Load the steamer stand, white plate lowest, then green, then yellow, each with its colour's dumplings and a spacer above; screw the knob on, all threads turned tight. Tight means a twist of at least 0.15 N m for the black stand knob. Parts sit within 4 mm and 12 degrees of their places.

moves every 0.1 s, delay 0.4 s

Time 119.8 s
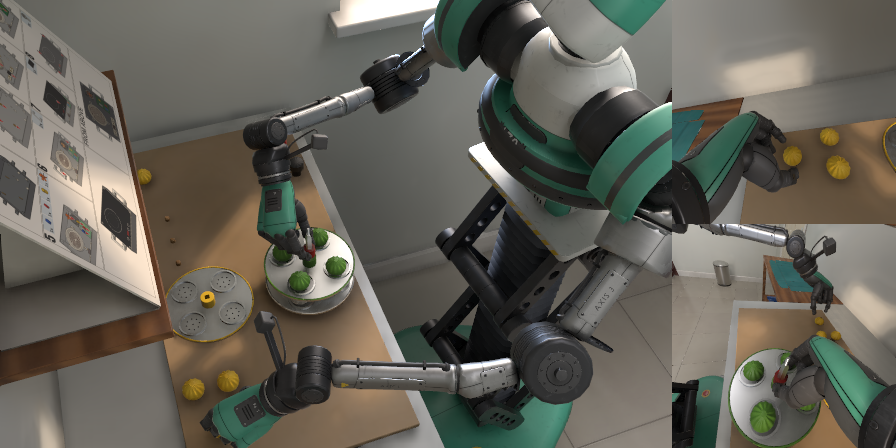C550 R485763451541591492480500402007t516532624i516562625m507545562r490542556l478542551e525737537 L457775374477591534583500556028t515483624i515424626m507456574r490459566l478461559e573725372

Rt500498500i500502500
Rt499495500i500505500m500500502r500500501l500499501
Rm500499506r500498503
Rm500498507r500499506l501498505
Rt500499500m500499507r500499504l501499503
Rm500500506r500500503l501499506
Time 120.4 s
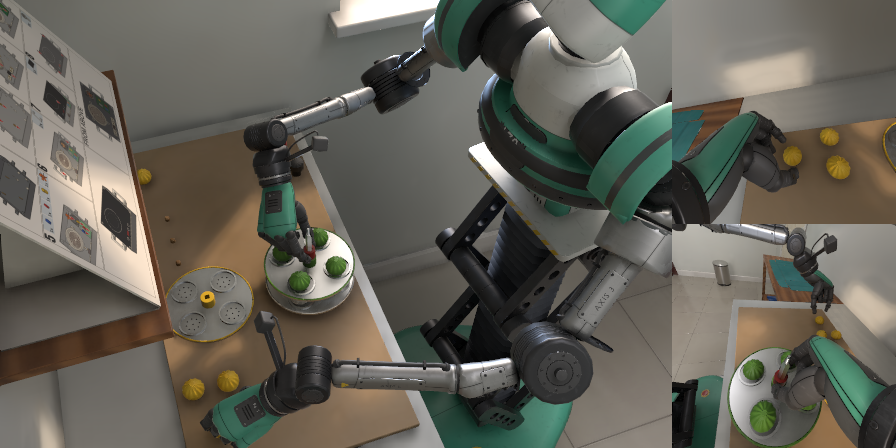C550 R485763451541591492480500402012t516528624i516565625m507545562r490542556l478542551e525737537 L457775374477591534583500556028t515483624i515424626m507456574r490459566l478461559e573725372

Rm500500502r500500502
Rm499500502l500499504
Rr500500502
Ri499500500m500500502r500500502l500500501
R499498500e501502497
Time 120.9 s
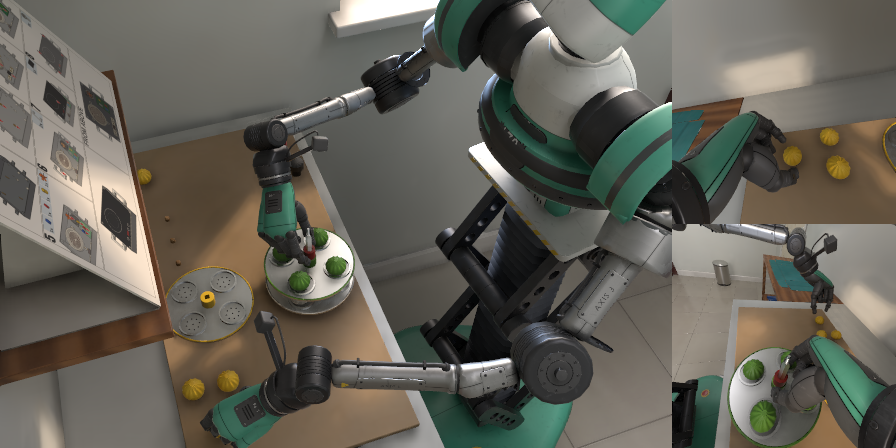C550 R485763451541591492480500402016t515525624i516569625m507543572r491540562l479539558e525737537 L457775374477591534583500556028t515483624i515424626m507456574r490459566l478461559e573725372

R494490502500502500500r499500502
R486482503500505500500
R476483502500508500500r500500501
R467491500500510500500t500498500i500502500
R459502495500513500500
R454511490500515500500i500501500
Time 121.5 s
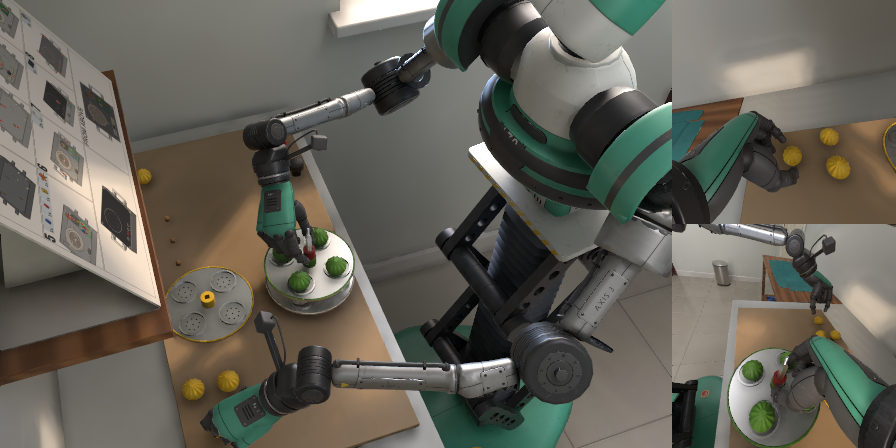C550 R482759452540591490477500403017t515525624i515569625m507543574r490540566l479539560e524737536 L457775374477591534583500556028t515483624i515424626m507456574r490459566l478461559e573725372

R451516488500515500500
R451519487500516501500
R453522487500516501500
R456524488500515501500
R465521490500513501500
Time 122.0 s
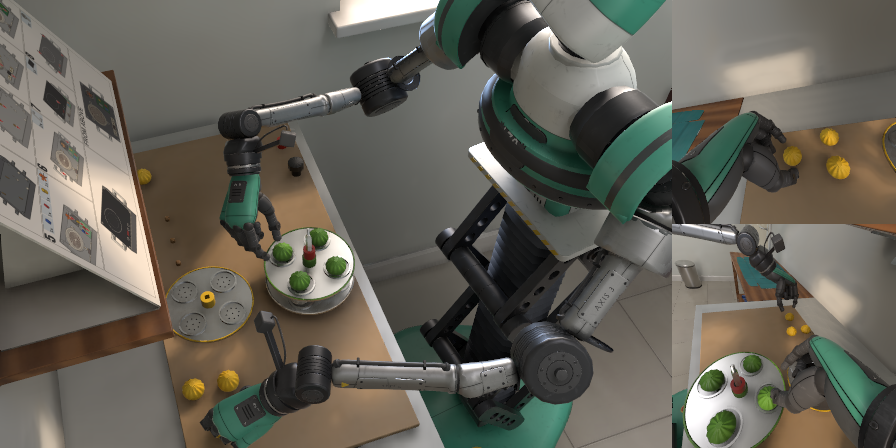C550 R460761449538590481455500411019t515523624i515571626m507543574r490540566l479539560e517735528 L457775374477591534583500556028t515483624i515424626m507456574r490459566l478461559e573725372

R475517492500510501500
R487510496
R496504499500502501500
R500501500
hold
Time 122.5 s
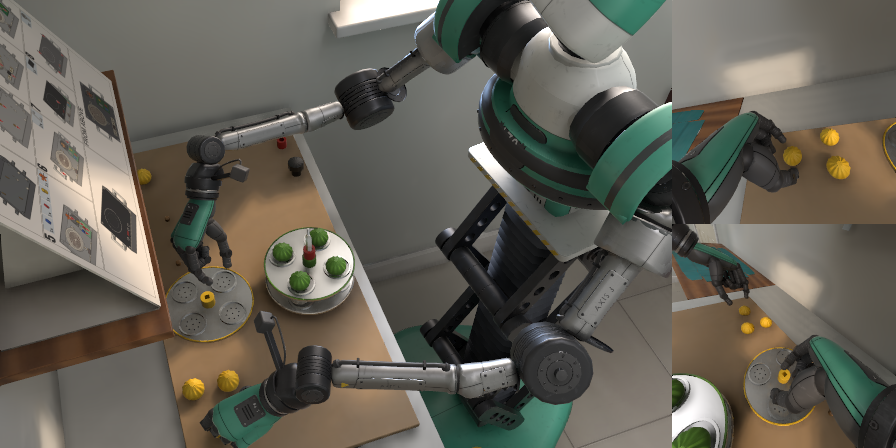C550 R439772443533590472435500424019t515523624i515571626m507543574r490540566l479539560e511731517 L456775374477591534583500556028t515483624i515424626m507456574r490459566l478461559e573725372

hold
hold
hold
hold
hold
